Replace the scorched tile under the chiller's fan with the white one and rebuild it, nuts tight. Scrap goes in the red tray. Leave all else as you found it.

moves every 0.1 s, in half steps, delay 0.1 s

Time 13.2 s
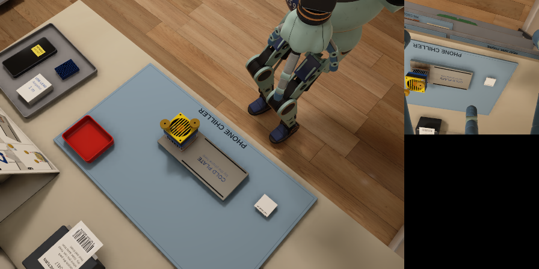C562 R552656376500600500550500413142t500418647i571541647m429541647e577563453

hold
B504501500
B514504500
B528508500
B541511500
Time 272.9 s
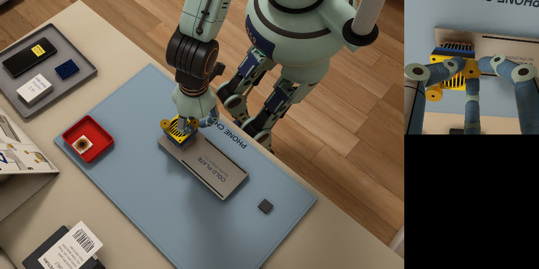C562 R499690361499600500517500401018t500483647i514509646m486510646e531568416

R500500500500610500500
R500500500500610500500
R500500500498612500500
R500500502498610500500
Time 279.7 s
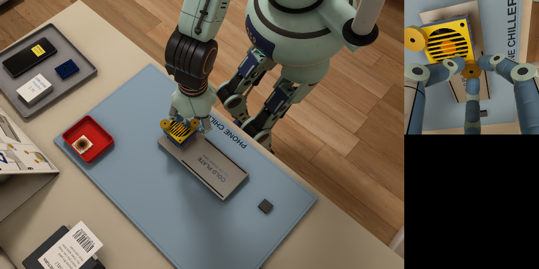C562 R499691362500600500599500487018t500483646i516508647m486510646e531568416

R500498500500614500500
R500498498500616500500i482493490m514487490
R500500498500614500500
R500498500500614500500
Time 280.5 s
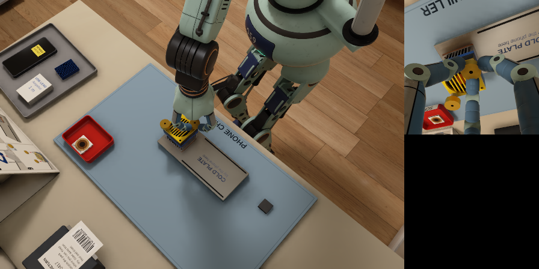C562 R499691361500600501471501404018t500483646i515508646m486510646e531569416

R500500502498616500500
R500500502500614500500i482494491m514486491
R500500500500614500500
R500500500500616500500
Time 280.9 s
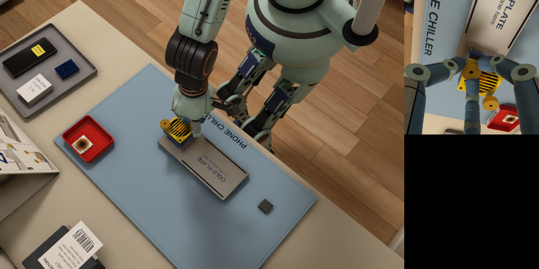C562 R499691361500600500408500461018t500483646i515509646m485510647e531569416

R500500502500616500500
R500500502500614500500
R502500500500614500500
R502500500500616500500
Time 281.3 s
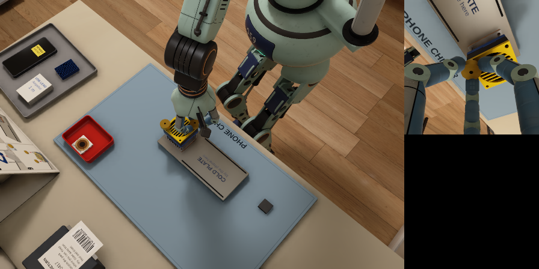C562 R499691361500600500411500546018t500483646i515509646m485510647e531569416

R502500500500614500500
R502500500500616500500m514485490
R502498500500614500500
R502498500500606500500
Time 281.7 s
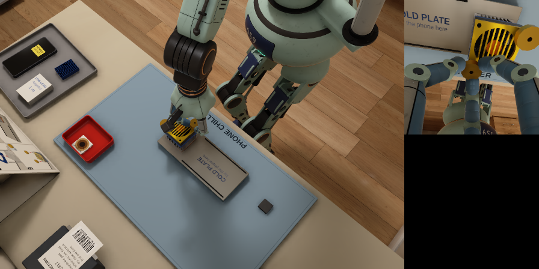C562 R499691362501600500477500597018t500483646i515509646m486509647e531569416

R502500500500568502500
hold
R502498498500502500500
hold
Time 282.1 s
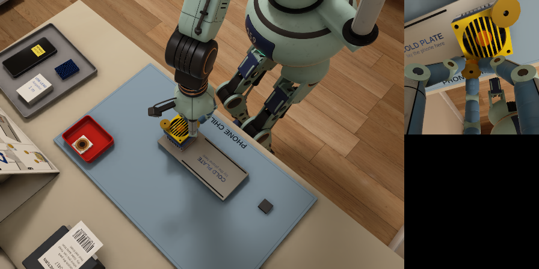C562 R499691362500600500507500600018t500483647i514510646m486509646e531568416

R500500500t500510496i488493494m511490493
Rt500503499i496497498m504496498
R500500498500492500500t500499500i501500500m499500500
R500500498500454500500t500497500i503502500m497501500
R500500498500412500500t500495500i504503500m496502500
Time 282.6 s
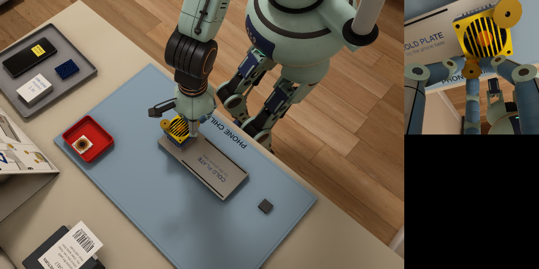C562 R499691362500600500491500600022t500481647i516511647m484510647e531568416

R500500500500394500500t500493499i506502499m494503499
R500500500500392500500t500496500i505501500m495502500
R500500500500392500500t500498500i503500500m497501500
R500500500500390500500
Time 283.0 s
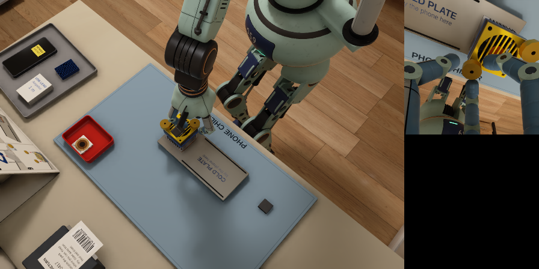C562 R499691361500600500422500563033t500475647i521513646m479513646e531569416

R500500500500390500500
R500500500500392500500
R500500500500390500500
R500500500500392500500
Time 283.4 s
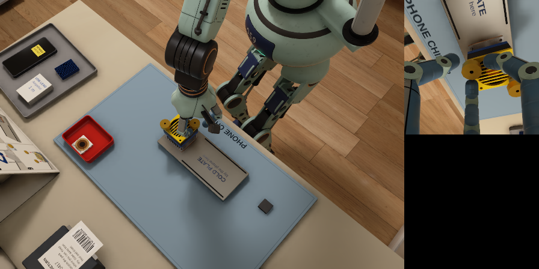C562 R499691361500600500401500483033t500475647i521512646m479513646e531568416

R500500500500394500500
R500500500500392500500
R500500500502392500500
R500500500502398500500
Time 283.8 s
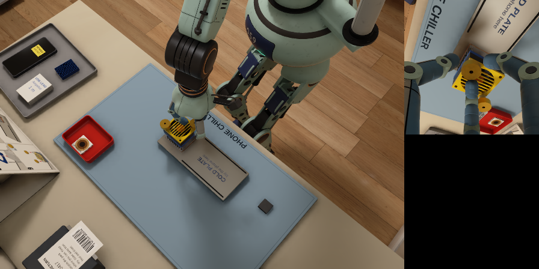C562 R499690361500600500445500416033t500475647i521512646m479513646e531569416

R500500500500436500500
R500500500500480500500
hold
R500500500500500500500
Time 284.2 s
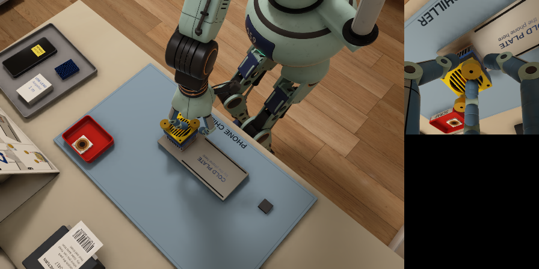C562 R499690361500600500471500404033t500475647i521512646m479513646e531569416

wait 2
Rt500506500i496498500m504497500
hold
R500500500500502500500t500506500i496497500m504497500
Rt500506500i496497500m504498500
Rt500501500i496497500m504498500
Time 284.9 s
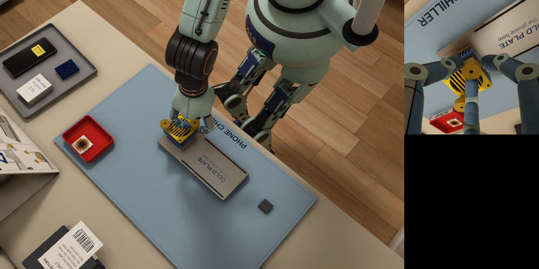C562 R499690361500600500470500404023t500481647i517510647m483510647e531568416

R500500500500508500500i496498500m501500500
R500500500500544500500t500505498i497498498m504498498
R500502500500582500500t500511496i491495495m509494495
R500502500500600500500t500515494i486493492m514491492
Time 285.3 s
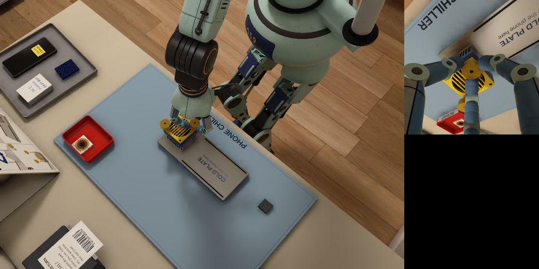C562 R499690362500600500449500414020t500482647i516508647m484510647e531569416

R498500500500596500500t500515493i483494491m516489491
R498500500500562500500t500509495i487498494m509490494
Rt500510495i485499494m509489494
Rt500511495i483499493m510487493
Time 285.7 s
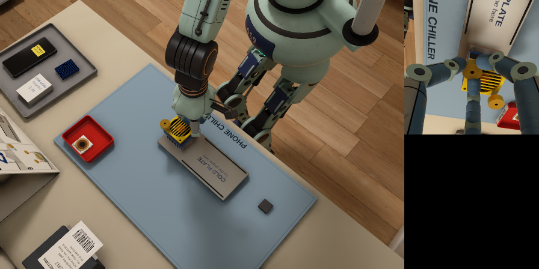C562 R499691362500600501411500454018t500484647i517505646m486511646e531569416

Rt500513494i482498492m512487492
R500498500500508500500i481497491m513486491
R500498500500544500500i481498491
R498500500500582500500
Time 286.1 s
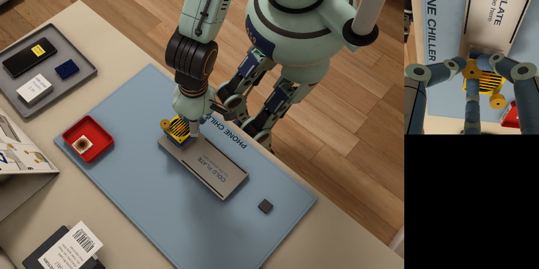C562 R499691362500600501408500460018t500484647i516506646m486510646e531569416

R498500500500598500500t500511495i483499493m510487493
R500498500500596500500t500510495i485501494m509488494
R500498502500560500500t500512495i483500493m510487493
R500500502t500513494i481500492m512485491
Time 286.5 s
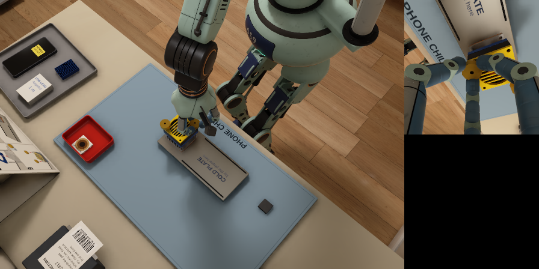C562 R499691361501600501403500526018t500484647i516506646m485510646e531569416

Rm513485491
Rm513484491
R500500502500508500500i480500491
R500500502500544500500
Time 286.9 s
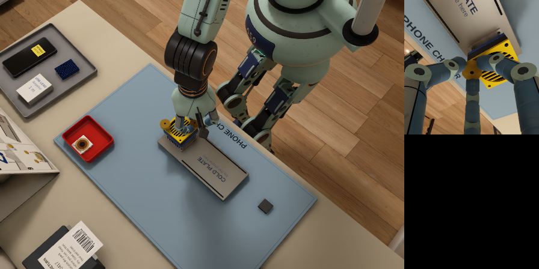C562 R499691361501600500405500531018t500484647i516506646m485510646e531569416

R500500502500582500500
R500500502500600500500
R500500502500596500500i479503491m511481490
R500500502500560502500
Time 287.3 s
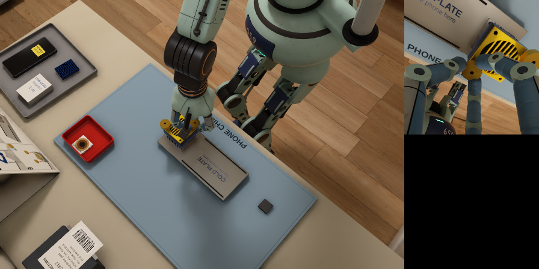C562 R499691361501600500439500579018t500483647i514509646m489513646e531569416

R502500500t501515493i483498492m507477491
R506500501500504500500t501515493i486498494
Ri495491497
R504500499500508500500
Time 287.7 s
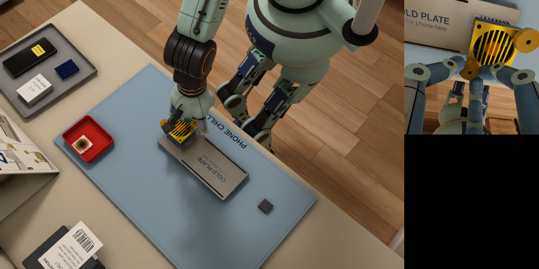C562 R499691362500600500454500589017t500482647i506514644m489513646e531569416

R504500499500544500500i496490496
R504500499500582500500
R503500497500600500500
R501500496500596500500i489491494m509484492
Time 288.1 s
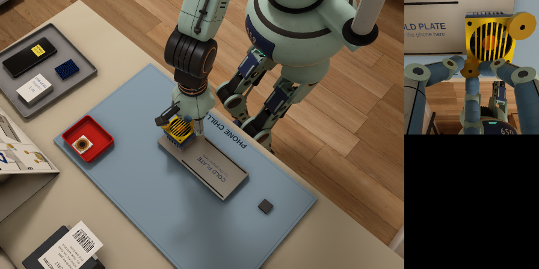C562 R499690362500600500494500600018t500482647i513510645m486507646e531568416

R498502498500560500500i485490492m510492493
R498502502500522500500m511500496
Rt500514493i482490491m509506499
Ri482489490m512507498
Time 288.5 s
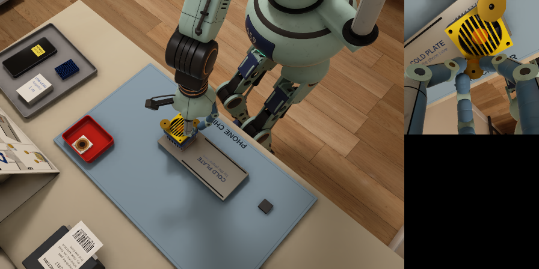C562 R499690361500600499530501595017t500485647i516509646m485496643e531568416

Rt500510495i487491493m507501498
Rt500503499i495497498m504501499
R501502504t500498500i501501500m499499499
Rt500497500i503502500m498501500
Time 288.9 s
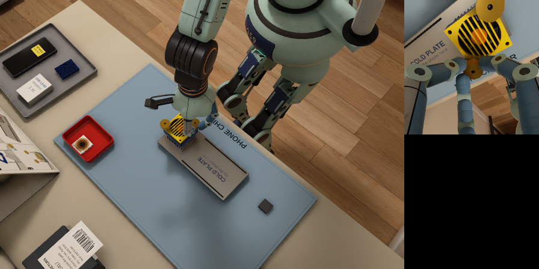C562 R499690361500600499531501595019t500483647i517509646m483496643e531568416

Rt500495500i504503500m496503500
Rt500492499i507504500m493509502
Rt500492499i504502500m494515503
Rt500496500i501501501m498512503
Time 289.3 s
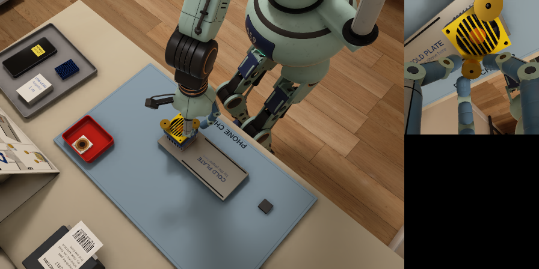C562 R499691362500600500530500595033t500475646i522513646m478504645e531568416

R500498500500492500500i499500500
R500492500500454500500t500501500m501503500
R500486500500414500500t500501500m501502500
R500482500500396500500
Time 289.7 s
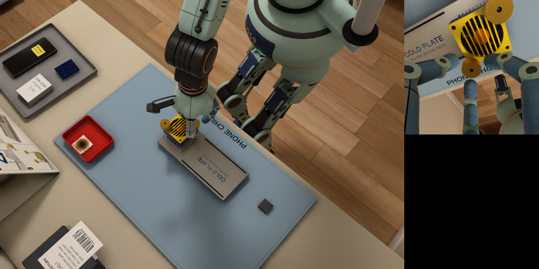C562 R499689362500600500497500600034t500474646i521513646m478512646e531568417

R500482500500392500500
R496484499500394500500
R492486500500394500500
R488492499502392500500
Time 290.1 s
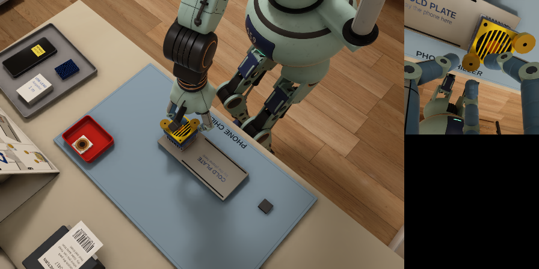C562 R498685362500600500425500566034t500475647i521513646m478512646e532567419

R484496498502390500500
R482498500500394500500
R482500500500392500500
R482500500500390500500
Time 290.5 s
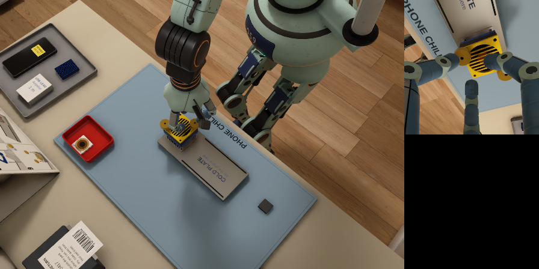C562 R495685361500600500401500489034t500475647i521513646m478512646e531567418

R482500500500392500500
R484500500500394500500
R484500500500394500500
R482500500500390500500
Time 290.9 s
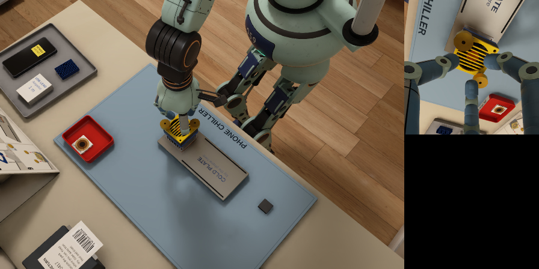C562 R491685361500600500440500420034t500475647i521513646m478512646e529568418

R482500500502392500500
R482500500502394500500
R482500500500392500500
R484500500500392500500
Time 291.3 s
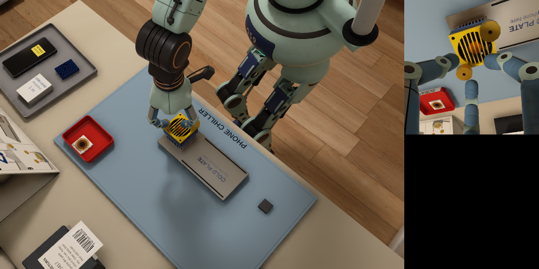C562 R487685361500600500518500402034t500475647i521513646m478512646e527570417

R484500500500392500500
R482502498500392500500
R482504498500392502500
R485508501500392500500
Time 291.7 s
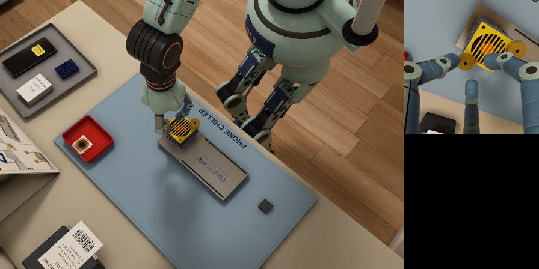C562 R483685361500600500584500446034t500475647i521513646m478512646e525571417

R490512500500392500500
R494516499500392500500
R498516500500392500500
R500518500498392500500
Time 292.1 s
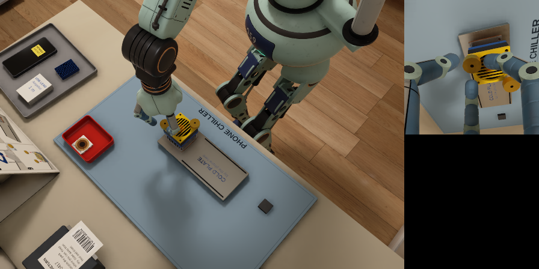C562 R481688361500600500597500525034t500475647i521513646m478512646e524573415

R502516502498400500500
R500510502500438502500
R500504500500476502500
R502500500500496500500
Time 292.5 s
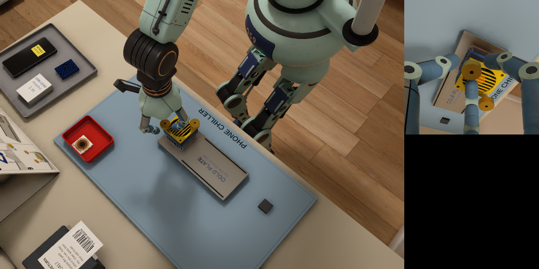C562 R481691361500600500573500568034t500475647i521513646m478512646e523573415

hold
R500500500t500505500i496497500m504498500
hold
R500500500500502500500t500505500m504498500
Rt500505500i496498500m504498500
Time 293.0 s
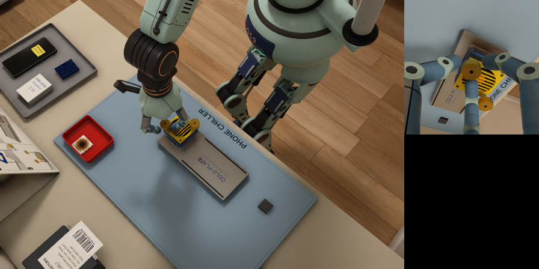C562 R481690361500600500574500568026t500479647i518511646m481511646e523573415

Rt500505500i496498500m504498500
Rt500500499i496498500m504497500
R500500500500510500500t500502499i499499499m501499499
R500500500500550500500t500507497i493496496m507496496
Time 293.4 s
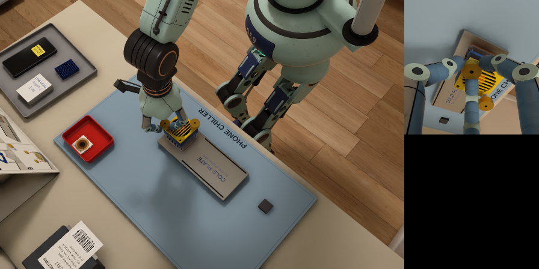C562 R481690361500600500575500566021t500481647i516509647m484509647e523573415

R500500500500592500500t500512495i487493493m512493493
R500500500500612500500t500514494i483492491m516489491
R500500500500618500500m514488491
R500500500500616500500i483493491
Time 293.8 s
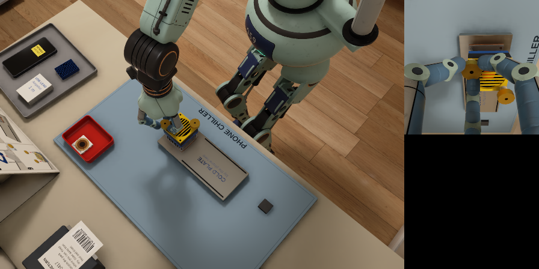C562 R481690361500600500600500503018t500484646i516507646m486511646e523573415

R500500500500614500500i482494491
R500500498500614500500
R500500498500614500500
R500500500500616500500t500511495i484495492m511488492
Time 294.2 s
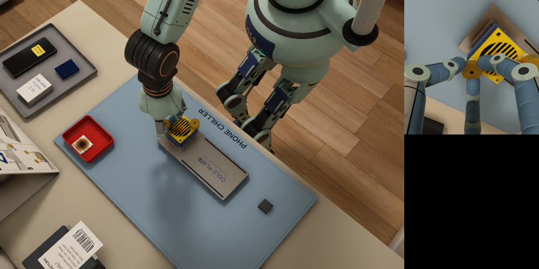C562 R481691361499600500567501426018t500483646i516507646m486510646e523574415

R500500500498618500500t500512494i482495491m513487491
R498500500498618500500t500510496i484496493m510488493
R498500500500616500500t500509496i486497494m509489494
R498500500500616500500
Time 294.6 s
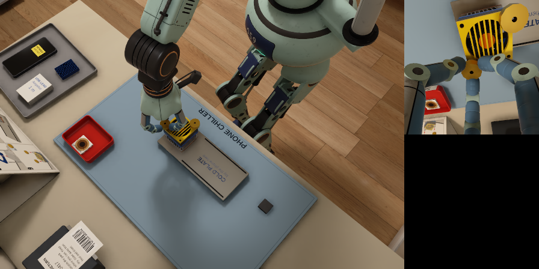C562 R482691361500600500485500401018t500483646i516508646m486510646e523574415

R498500500500616500500t500510495i484496492m511488493
R500500500500614500500t500512494i483495491m512488492
R500500500500608500500i482495491m513487491
R498500502498568500500t500510495i485496493m511488493
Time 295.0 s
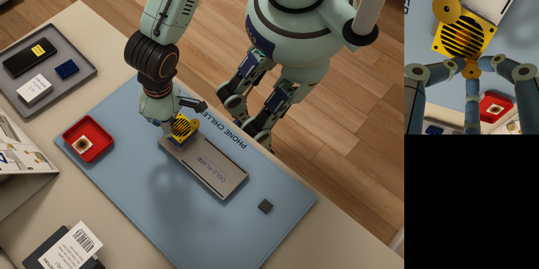C562 R482691361500600501415500448018t500483646i515508646m486510646e523574414

Rt500508497i487497495m508489495
R500500502500504500500t500509496i486497494m509489494
R500500500t500511495i486494493m510488493
Rt500513494i485492492m511488492
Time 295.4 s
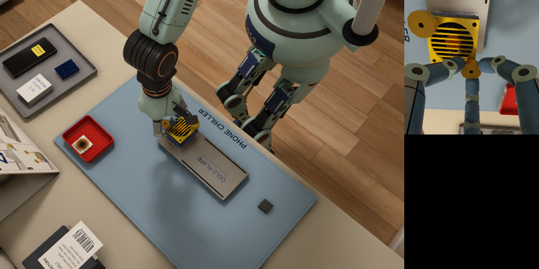C562 R481691361500600500406500466018t500483646i514510646m486509646e523574415

R500500500500506500500m512487492
R500500500500544500500
R500500500500584500500i486492492
R502500500500600500500
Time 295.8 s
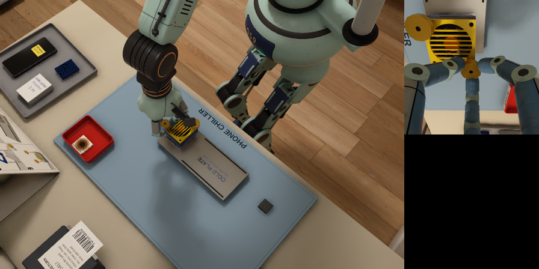C562 R481691361500600500401501489018t500483646i514509646m486509646e523574414

R502500500500594500500t500511495i488493493m509488493
R500500500500558500500t500510496i489494495m507488495
R500500500500520502500t500511495i488493493m509487493
Rt500513494i486493492m510486492
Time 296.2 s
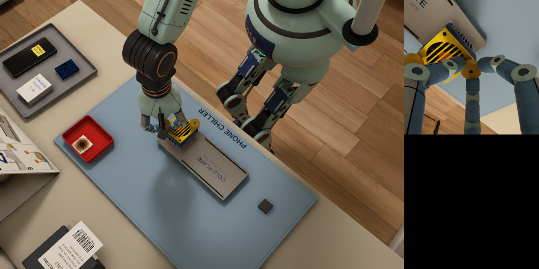C562 R481691361501600500409501542018t500482647i514509646m486510646e523574415

Ri485493492m511485492
R500500500500508500500
R502500500500544500500m510485492
R502500498500584500500
